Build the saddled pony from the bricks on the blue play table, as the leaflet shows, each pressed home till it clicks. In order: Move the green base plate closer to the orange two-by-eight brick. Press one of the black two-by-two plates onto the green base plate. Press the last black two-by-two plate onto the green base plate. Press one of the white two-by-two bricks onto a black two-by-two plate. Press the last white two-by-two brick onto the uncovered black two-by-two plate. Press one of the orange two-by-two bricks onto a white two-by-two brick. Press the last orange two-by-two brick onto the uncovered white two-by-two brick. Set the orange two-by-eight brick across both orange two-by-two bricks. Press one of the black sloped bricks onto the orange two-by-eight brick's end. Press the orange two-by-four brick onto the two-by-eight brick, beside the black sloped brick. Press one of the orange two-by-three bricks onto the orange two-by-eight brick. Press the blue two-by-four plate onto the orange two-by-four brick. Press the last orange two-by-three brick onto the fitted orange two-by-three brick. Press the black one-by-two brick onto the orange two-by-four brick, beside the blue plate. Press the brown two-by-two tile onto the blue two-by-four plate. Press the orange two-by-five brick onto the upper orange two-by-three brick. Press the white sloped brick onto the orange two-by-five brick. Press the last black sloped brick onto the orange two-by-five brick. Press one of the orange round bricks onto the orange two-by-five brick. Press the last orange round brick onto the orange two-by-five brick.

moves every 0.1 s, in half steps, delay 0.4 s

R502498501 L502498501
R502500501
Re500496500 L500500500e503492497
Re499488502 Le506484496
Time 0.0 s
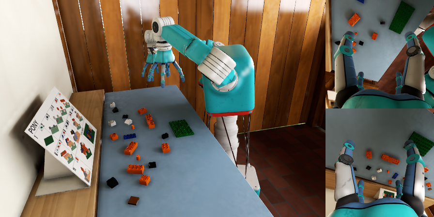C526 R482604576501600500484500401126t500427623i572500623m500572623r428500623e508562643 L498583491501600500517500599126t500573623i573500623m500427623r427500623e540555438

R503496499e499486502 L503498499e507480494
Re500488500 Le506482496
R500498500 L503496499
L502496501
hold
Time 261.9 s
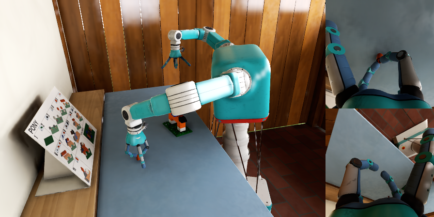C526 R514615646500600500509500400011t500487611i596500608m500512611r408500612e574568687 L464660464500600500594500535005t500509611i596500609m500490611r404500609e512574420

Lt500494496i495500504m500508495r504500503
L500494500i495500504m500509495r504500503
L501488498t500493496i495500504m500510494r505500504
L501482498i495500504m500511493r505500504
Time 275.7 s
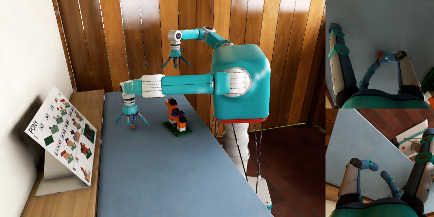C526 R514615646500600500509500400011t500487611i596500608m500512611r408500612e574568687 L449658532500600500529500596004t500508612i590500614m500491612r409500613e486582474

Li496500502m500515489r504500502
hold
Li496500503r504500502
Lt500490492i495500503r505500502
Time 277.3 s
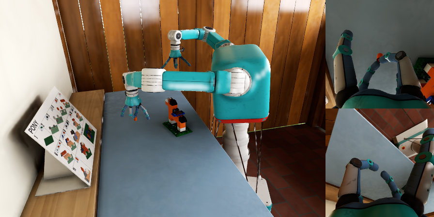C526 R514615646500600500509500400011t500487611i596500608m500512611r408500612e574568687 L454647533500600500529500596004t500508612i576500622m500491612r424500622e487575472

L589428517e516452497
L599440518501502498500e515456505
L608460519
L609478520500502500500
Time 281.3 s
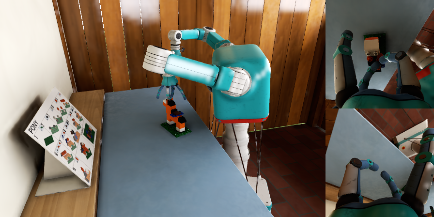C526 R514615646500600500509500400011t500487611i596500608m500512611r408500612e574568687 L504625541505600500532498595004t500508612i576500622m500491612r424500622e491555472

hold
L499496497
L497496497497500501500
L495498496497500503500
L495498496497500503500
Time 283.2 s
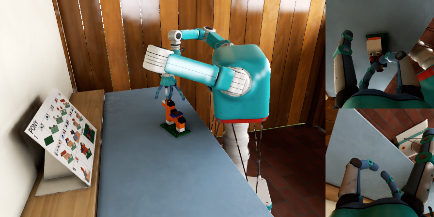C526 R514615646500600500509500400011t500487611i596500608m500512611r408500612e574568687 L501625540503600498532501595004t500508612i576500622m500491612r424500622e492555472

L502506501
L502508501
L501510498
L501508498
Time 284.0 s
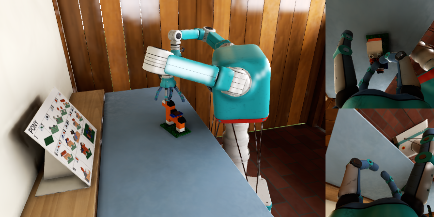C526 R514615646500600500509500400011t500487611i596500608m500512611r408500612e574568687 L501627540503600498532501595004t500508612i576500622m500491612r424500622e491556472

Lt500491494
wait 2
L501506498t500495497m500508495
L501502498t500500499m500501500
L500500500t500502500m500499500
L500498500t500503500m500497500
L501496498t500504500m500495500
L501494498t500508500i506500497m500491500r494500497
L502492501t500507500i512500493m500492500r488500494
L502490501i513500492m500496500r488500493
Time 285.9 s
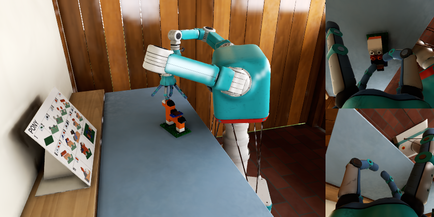C526 R514615646500600500509500400011t500487611i596500608m500512611r408500612e574568687 L501625540503600498532501595022t500518611i594500611m500482611r410500614e492555471

hold
L499486478t500509500m500492500
L492474453t500515502m500483504
L486474423t500518508m500480510
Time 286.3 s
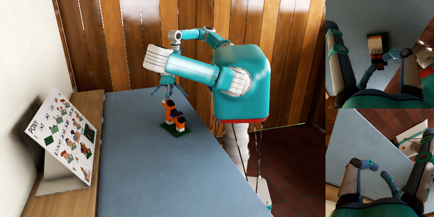C526 R514615646500600500509500400011t500487611i596500608m500512611r408500612e574568687 L501623540503600498532501595023t500518611i595500610m500482611r405500609e492554471

L483480399499500502500t500523511m500477510e530490396
L480480384501500503500m500483507
L479480379
L478482377m500496501
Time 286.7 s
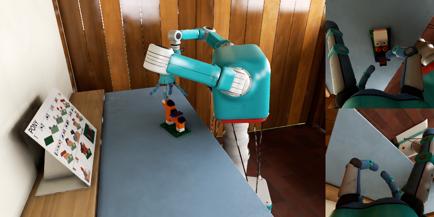C526 R514615646500600500509500400011t500487611i596500608m500512611r408500612e574568687 L500620533503600498532501595044t500529613i595500610m500471614r404500608e493553466

L477482379499500502500
L479482387e579504408
L483484399
L486484417502500501500
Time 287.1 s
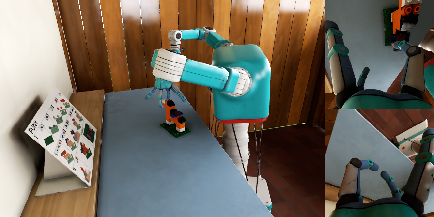C526 R514615646500600500509500400011t500487611i596500608m500512611r408500612e574568687 L496617511502600499532501595082t500548623i595500610m500452623r404500608e502553440

L489488433
L493492451
L496494469499500502500
L497496484
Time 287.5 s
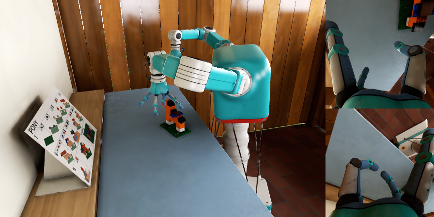C526 R514615646500600500509500400011t500487611i596500608m500512611r408500612e574568687 L491614486501600499532501595084t500549623i595500610m500451623r404500608e519555420

hold
hold
hold
hold
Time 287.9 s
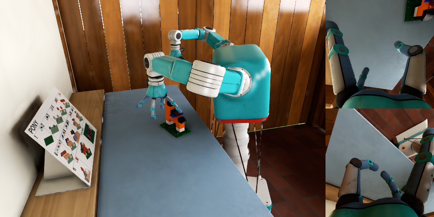C526 R514615646500600500509500400011t500487611i596500608m500512611r408500612e574568687 L489612475500600500532500595084t500549623i595500610m500451623r404500608e528557414

hold
hold
hold
hold
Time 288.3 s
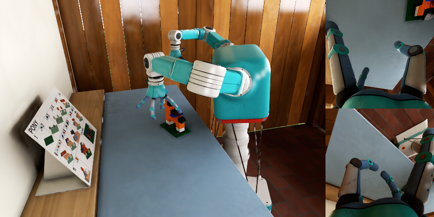C526 R514615646500600500509500400011t500487611i596500608m500512611r408500612e574568687 L489612474500600500532500595084t500549623i595500610m500451623r404500608e528557413

hold
hold
hold
hold
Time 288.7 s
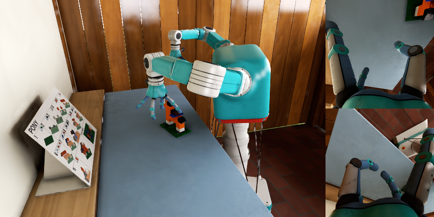C526 R514615646500600500509500400011t500487611i596500608m500512611r408500612e574568687 L489612474500600500532500595084t500549623i595500610m500451623r404500608e528557413

done
